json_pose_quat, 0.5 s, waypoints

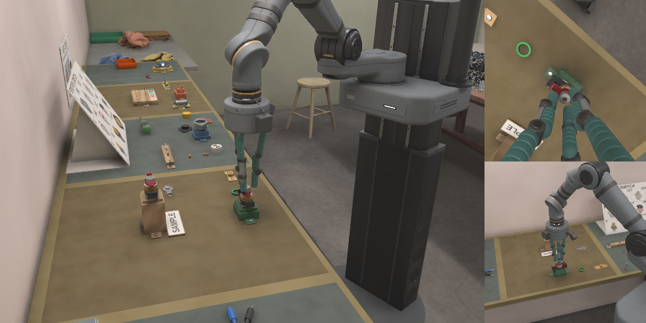R 599 29 87, 0 -1 -100, -84 55 0, 23. Base. Camera 1226 772 562, -58 -71 -40, -77 64 0
{"arm": {"position": [0.599, 0.029, 0.087], "rotation": [0.003, 0.476, -0.880, 0.003], "gripper": 0.023}, "base": [0.000, 0.000, 0.000]}

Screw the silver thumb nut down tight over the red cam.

{"arm": {"position": [0.600, 0.028, 0.084], "rotation": [0.004, 0.867, -0.499, -0.001]}}
